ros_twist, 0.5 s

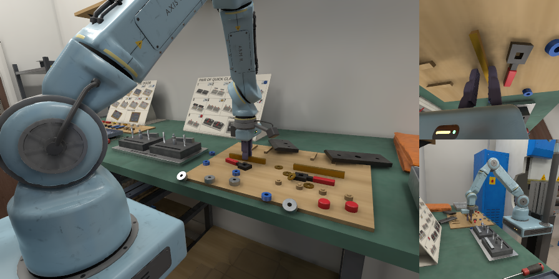R 516 -69 30, 1 0 -100, -100 0 -1, 18. Base. Camera -61 -343 267, 79 55 -28, 56 -83 -6

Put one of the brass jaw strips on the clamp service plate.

twist: {linear: {x: 0.000, y: 0.000, z: 0.000}, angular: {x: 0.00, y: 0.00, z: 0.00}}
gripper: {position: 0.000}
cmd_vel: {linear: {x: 0.000, y: 0.000}, angular: {z: 0.000}}
